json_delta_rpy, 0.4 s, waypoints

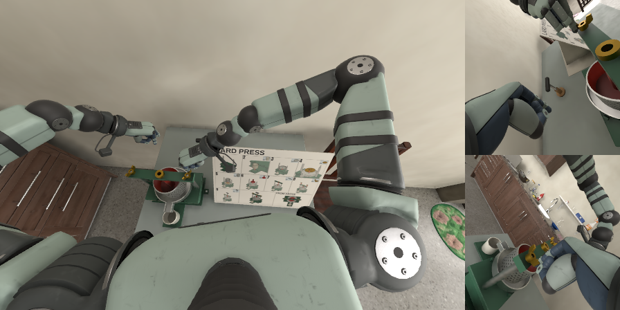R 320 112 242, -4 30 -95, -13 95 30, 0, tips 17 37 67, 14 42 105, 5 37 63, -8 34 55. L 452 244 231, 0 0 -100, -30 96 0, 0, tips 18 -37 68, 14 -41 105, 5 -36 63, -8 -34 56. Base. Head -8 64. Camera 116 -5 738, 43 -6 -90, -14 -99 0

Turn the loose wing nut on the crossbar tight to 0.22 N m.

{"right": {"position": {"x": -26.2, "y": -10.4, "z": -1.3}, "rotation": {"roll": -0.2, "pitch": -0.5, "yaw": 0.1}, "thumb": {"thumb_x": 0.0, "thumb_y": 0.1, "thumb_z": 0.0}, "index": {"index_x": -0.5, "index_y": 0.8, "index_z": 0.0}, "middle": {"middle_x": 0.0, "middle_y": 0.0, "middle_z": -0.1}, "ring": {"ring_x": 0.0, "ring_y": 0.0, "ring_z": -0.1}}, "left": {"position": {"x": -0.3, "y": -1.0, "z": 0.6}, "thumb": {"thumb_x": 1.0, "thumb_y": -0.5, "thumb_z": 0.5}, "index": {"index_x": 0.5, "index_y": 0.8, "index_z": -0.3}, "middle": {"middle_x": 0.1, "middle_y": 0.2, "middle_z": -0.5}, "ring": {"ring_x": -0.1, "ring_y": 0.3, "ring_z": 0.4}}, "base": {"forward": -0.1, "left": 0.1, "turn_left": 0.0}, "head": {"pan": 0.0, "tilt": -0.1}}
